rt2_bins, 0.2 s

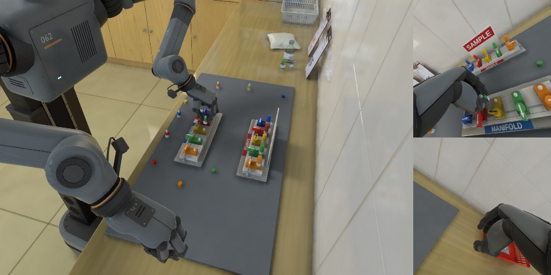R 611 -352 251, 1 1 -100, 100 3 1, 28, tips 17 24 123, 25 68 125, 6 69 124, -13 40 67. L 461 180 97, 0 0 -100, -92 -40 0, 7, tips 17 -36 123, 25 -59 124, 6 -59 124, -14 -42 57. Base. Camera 786 -546 755, -29 66 -69, 92 40 0

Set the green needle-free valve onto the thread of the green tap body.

0 128 128 128 128 128 128 181 128 128 128 128 128 128 128 128 128 128 128 128 132 111 129 127 127 195 255 128 128 128 128 128 128 128 128 128 128 128 128 128 128 128
